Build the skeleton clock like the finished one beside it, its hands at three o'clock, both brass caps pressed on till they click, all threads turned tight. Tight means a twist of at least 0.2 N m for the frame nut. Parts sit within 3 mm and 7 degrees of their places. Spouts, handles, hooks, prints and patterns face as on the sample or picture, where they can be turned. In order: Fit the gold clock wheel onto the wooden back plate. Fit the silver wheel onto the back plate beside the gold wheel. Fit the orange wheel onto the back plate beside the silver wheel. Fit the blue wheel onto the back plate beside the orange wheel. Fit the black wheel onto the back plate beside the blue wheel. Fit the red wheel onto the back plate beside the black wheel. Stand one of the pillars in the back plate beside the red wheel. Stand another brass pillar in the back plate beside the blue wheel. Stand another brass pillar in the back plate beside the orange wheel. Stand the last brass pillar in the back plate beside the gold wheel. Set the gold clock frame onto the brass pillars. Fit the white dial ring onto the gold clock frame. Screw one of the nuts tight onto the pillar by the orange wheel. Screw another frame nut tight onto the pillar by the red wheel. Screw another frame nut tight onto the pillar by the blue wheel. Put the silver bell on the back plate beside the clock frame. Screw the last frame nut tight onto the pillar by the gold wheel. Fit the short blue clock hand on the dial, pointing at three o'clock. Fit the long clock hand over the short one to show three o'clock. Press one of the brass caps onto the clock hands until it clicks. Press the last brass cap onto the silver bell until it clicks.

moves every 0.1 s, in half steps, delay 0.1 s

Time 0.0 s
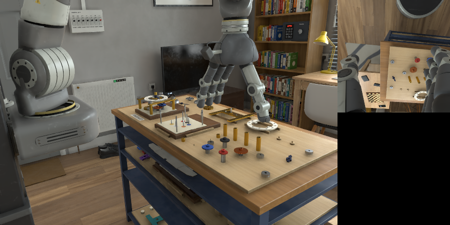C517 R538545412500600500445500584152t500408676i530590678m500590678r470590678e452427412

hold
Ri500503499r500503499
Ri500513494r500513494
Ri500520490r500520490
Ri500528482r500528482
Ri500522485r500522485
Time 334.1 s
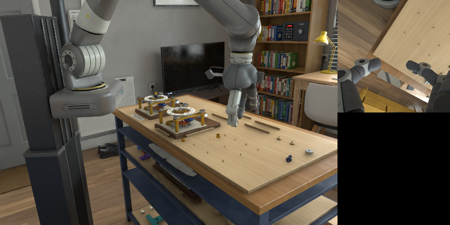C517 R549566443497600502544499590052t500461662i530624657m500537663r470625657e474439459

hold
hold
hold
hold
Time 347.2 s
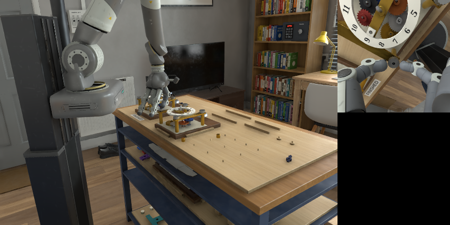C517 R486585551500600500451500413024t500475658i530622660m500522661r470625657e475435495

R499500498501506502500
R500500500501516502500t500504500m500494499
R500500500500530500500t500501499m500496498
R498500501500560500500t500507495i500502498m500486492r500497503e480490521
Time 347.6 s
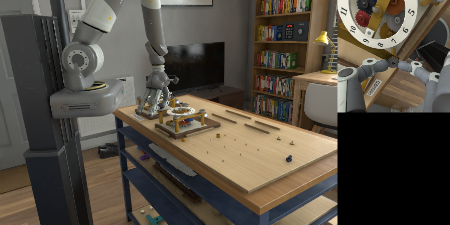C517 R486585550500600500445500416018t500477659i530619662m500519661r470625657e475435494

R498502501500590500500t500513491i500499501m500478486r500493506
R499500503498604501500t500516490i500495504m500475484r500491508
R499500503498608501500t500517490i500494505m500474484r500492507
R501500502500610500500i500493505r500492506
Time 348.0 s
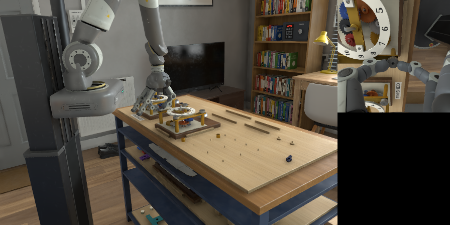C517 R486585551499600500407500463016t500478658i530617664m500517660r470619662e471433499

R501500502499608498500i500494504m500473484r500492505
R501500502500608500500r500494504
R501500502500608500500t500517490r500493504
R501502502500608500500i500502498r500492505
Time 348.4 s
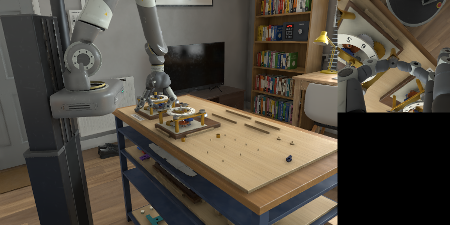C517 R486585551500600500410500544016t500478658i530606672m500517660r470609669e465431505

R501502502500608500500
R501502502500608500500r500494503
R503502501500608500500
R503502501500608500500
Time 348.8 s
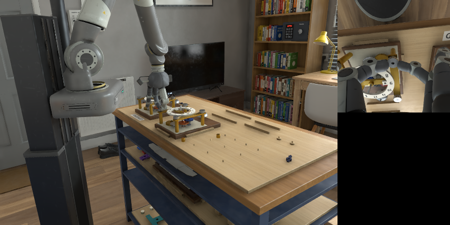C517 R486585551500600500473500596016t500478658i530602674m500517660r470602674e461430509

R502502499500604500500r500497501
R500502500500570500500r500496502
R500502500500528500500
hold
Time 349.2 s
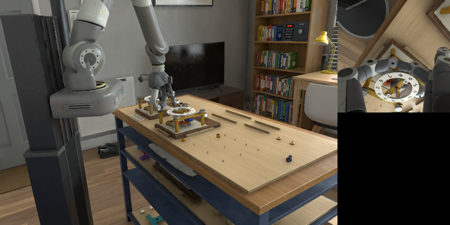C517 R487585551500600500542500591016t500478658i530602674m500517660r470598675e457430513

hold
R500502500500486500500t500511494i500504498m500483491
R500502500500468500500t500502499i500501500m500497499
R498502501500436500500t500499500m500501500r500501500
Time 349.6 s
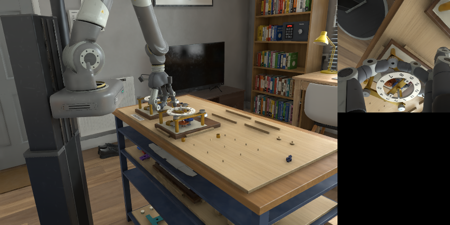C517 R487585551500600500542500591016t500478658i530602674m500517660r470596676e457430513

R498502501501404502500t500497500m500503500
R497502499501388502500t500496500m500505500
R499500498500386500500t500496500
R499500498500388500500i500505497m500504500r500505497e515504486
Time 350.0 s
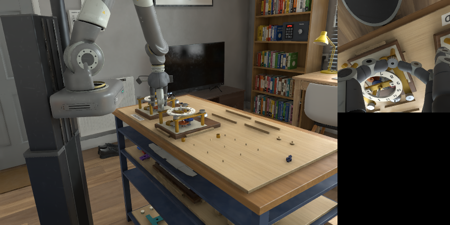C517 R486585551500600500479500598021t500475658i530601675m500519660r470597676e461430509

R499500498500390500500t500500499i500508495m500502500r500513492
R499500498500390500500t500501500i500513491r500520488
R501500497500390500500t500502500i500517487r500520487
R501500497500390500500i500514490r500515489
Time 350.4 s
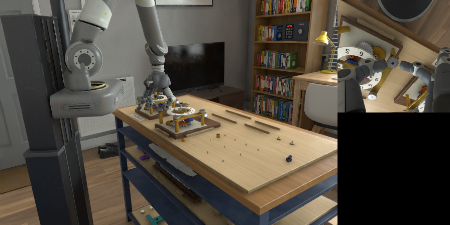C517 R486585551500600500408500539025t500474658i530608670m500523660r470612667e466431504

R499500498500390500500r500509493
R499500498500392500500i500506495
R502500499500392500500i500507494r500504497
R502502499500390500500
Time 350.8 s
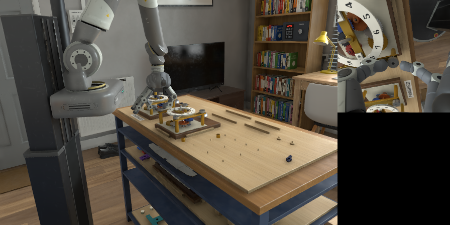C517 R486585550500600500406500467024t500475658i530619662m500523660r470622659e470433500

R502500499500398500500
R499500498501438502500
R500500500500478500500r500501499
R500500500500498500500
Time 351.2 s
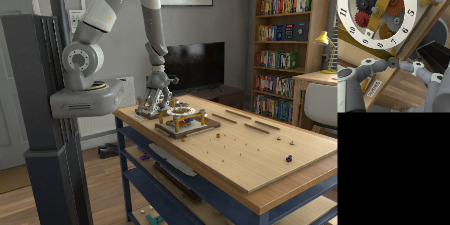C517 R486585550500600500449500414024t500475658i530624657m500523660r470624658e476435495

hold
Rr500502498
Rt500504500m500495500
R500500500500502500500t500505500r500502498
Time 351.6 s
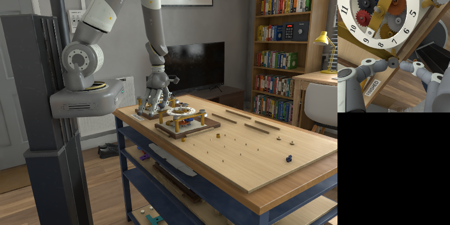C517 R486585550500600500450500413024t500475658i530625657m500523660r470623658e476435495

R498500501500506500500m500494500
R498500501500518500500t500499499m500499499r500502498
R499500498500536500500t500502498i500499501m500494497r500501499
R498502501500566500500i500498502r500499500
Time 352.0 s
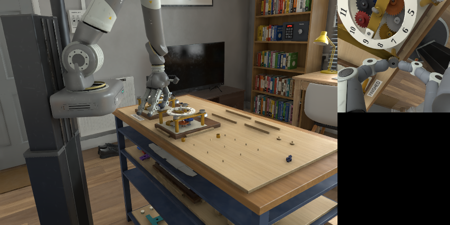C517 R486585550500600500441500419019t500477658i530625657m500519661r470622659e475435496

R498500501500594500500t500504498i500497503r500499501
R500500500500606500500i500497503m500494498r500499501
R501500502500608500500t500505498i500497503
R501500502500608500500i500497502m500493497r500499500
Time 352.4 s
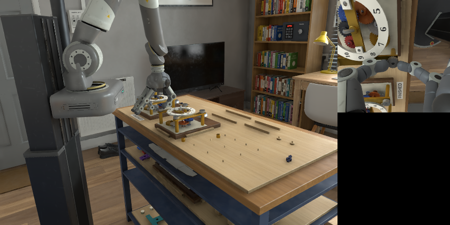C517 R486585551500600500406500467017t500478658i530622659m500517660r470619662e471433499

R501500502500608500500t500506498i500497502m500492497r500499501
R501500502500608500500t500506497i500498502m500491496r500499501
R501502502500608500500t500507497i500495504m500490496r500496503
R501502502500608500500i500494504m500489495r500498501
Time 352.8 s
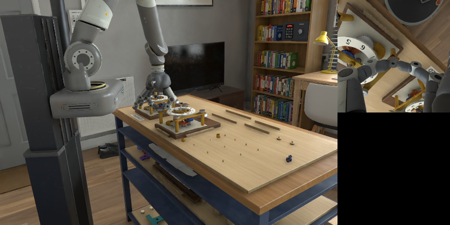C517 R486585551500600500412500548016t500478658i530618662m500518660r470619662e466431504

R501502502500608500500t500508497i500497502m500488495r500499501
R501502502498608501500t500508496i500497502m500488494r500497502
R501502502500608500500t500509496i500496502m500487494r500495503
R503502501500608500500i500495503m500486493r500497502
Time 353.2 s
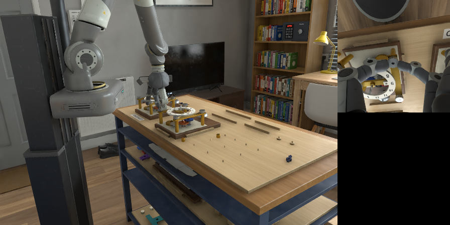C517 R486585551500600500487500599016t500478658i530613666m500517660r470615665e460430510

R502502499500600500500t500510495r500496502
R500502500500562500500i500498502m500485492r500495503
hold
Rt500511494i500497502m500484491r500496503
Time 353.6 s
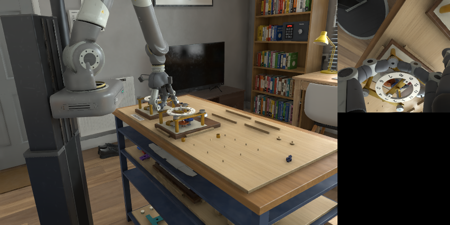C517 R487585551500600500543500590016t500478658i530609669m500517660r470610668e458430512

R500502500500498500500
R500502500500496500500t500509495i500499500m500487493
R500502500500486500500t500503499i500502499m500495498r500500499
R500502500500470500500t500499500m500501500r500501499
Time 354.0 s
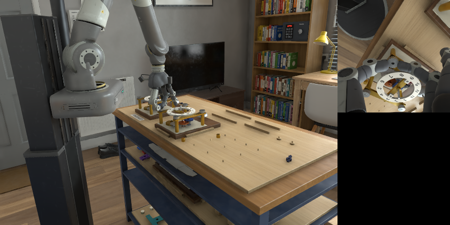C517 R487585551500600500541500591016t500478658i530607670m500517660r470606671e458430512

R498502501500438500500t500498500m500502500
R498502501500404500500t500496500m500504500e513502490
R500500500500390500500t500496500m500504500
R499500498500388500500
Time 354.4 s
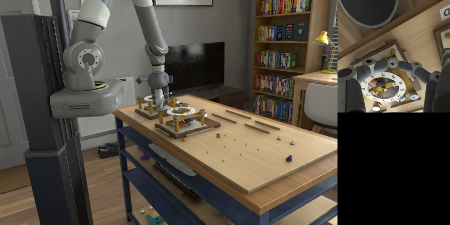C517 R486585551500600500489500599021t500475658i530609669m500520660r470608669e460430511

R499500498500390500500t500499500i500506496m500502500r500506496
R499500498500390500500t500501500i500511492r500511492
R499500498500390500500i500512491r500513491
R499500498500390500500i500510492r500511492
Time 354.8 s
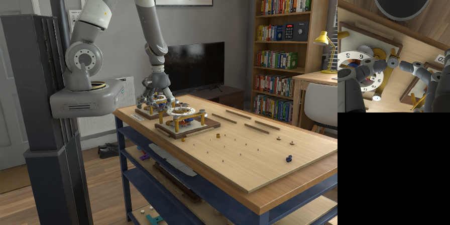C517 R486585551500600500418500557025t500474658i530615665m500522660r470614665e464431506

R501500497500390500500t500501500i500507494r500507494
R501500497500392500500
R501500497500392500500r500502498
R500500500500390500500
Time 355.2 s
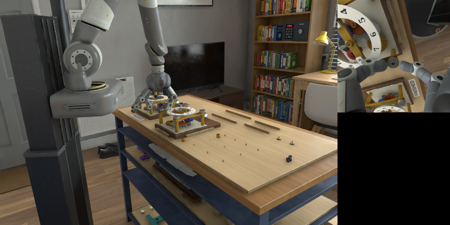C517 R486585551500600500403500477024t500475658i530624658m500522660r470623658e469432501

R502500499500390500500
R502500499500398500500
R502500499500438500500
R500500500500480500500
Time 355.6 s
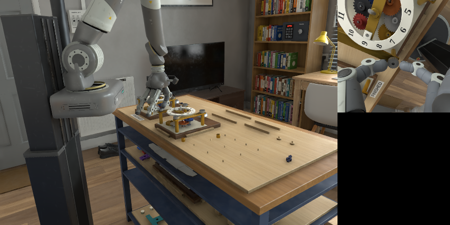C517 R486585550500600500447500415024t500475658i530624657m500522660r470625657e475435495

hold
hold
Rt500504500m500496500
R499500498500506500500t500505500m500495500
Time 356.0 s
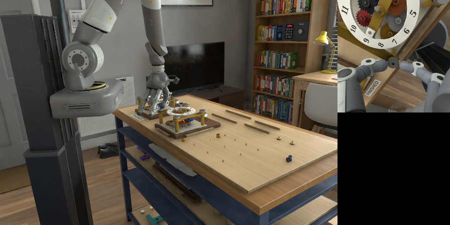C517 R486585550500600500450500413024t500475658i530624657m500522660r470625657e476435495

R498500501500520500500t500505500m500495500
R498500501500536500500t500499500m500495500
R497502499500566500500t500502498m500494497r500499501e479490520
R498502501500594500500i500497503r500496503
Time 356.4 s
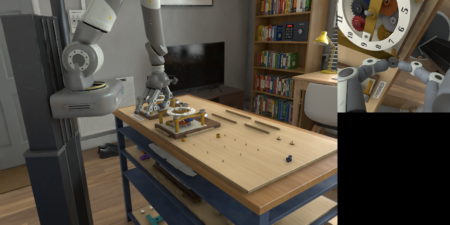C517 R486585550500600500432500426018t500477659i530624657m500518661r470625657e475435495

R499502503500606500500i500495504m500496497r500495504
R501500502500608500500m500496498r500495504
R501500502500608500500
R501500502500608500500t500504499i500498502m500495498r500497503
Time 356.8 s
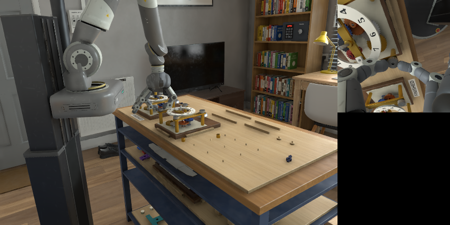C517 R486586551500600500400500508018t500477658i530619661m500518660r470619661e468432502

R501500502500608500500t500504498i500497502m500494497r500497503
R501500502500608500500
R501500502500608500500t500505498m500492497r500497502
R501500502500608500500i500497502m500491496r500499501
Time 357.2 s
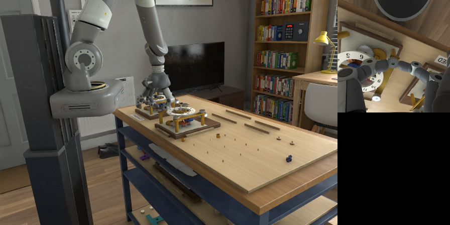C517 R486586551500600500431500572018t500477658i530616664m500518660r470617664e464431506

R503500501500608500500t500506497r500499501
R503502501500608500500t500507497i500497503m500490495r500498501
R503502501500608500500i500497502m500489495r500501499
R503500501500600500500t500508496i500497502m500488494r500501499
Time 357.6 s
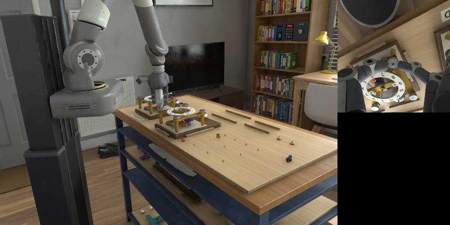C517 R486586551500600500508500600018t500477658i530614666m500518660r470614665e460430510

R503500501500562500500m500487494r500497502
Rt500509496i500498501m500487493r500496503
hold
R502502499500498500500t500510495i500497502m500485492r500496502
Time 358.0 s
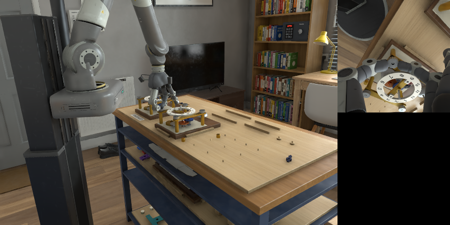C517 R486586551500600500545500589018t500477658i530610668m500518660r470612667e458430513

R500500500500500500500
Rt500511494i500497502m500484491r500497502
Rm500483491r500496502
hold
Rt500510495i500498501m500484492r500497502
R500500500500488500500t500504498i500499500m500493497r500501500
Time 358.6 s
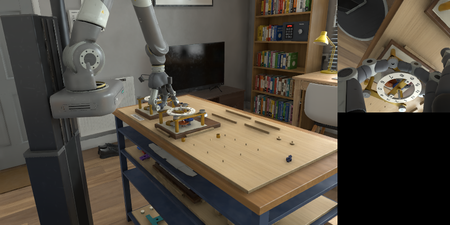C517 R486586551500600500545500589018t500477658i530607670m500518660r470606670e458430513

R502502499500474500500t500499500i500501500m500501500r500503498
R500502500500444500500t500498500m500502500
R500502500500412500500t500496500m500504500r500502499
R499500498500394500500
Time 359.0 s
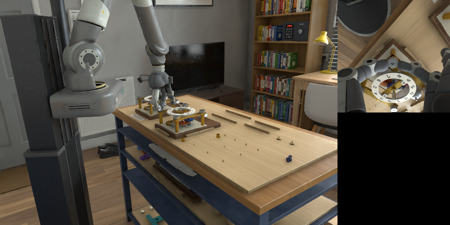C517 R486586551500600500523500597018t500477658i530608670m500518660r470608669e459430512

R499500498500390500500t500499500i500503497m500503500r500504498
R499500498500390500500i500510493r500509494
R499500498500390500500t500501500i500513490r500511492
R499500498500390500500t500501500i500512491r500510492
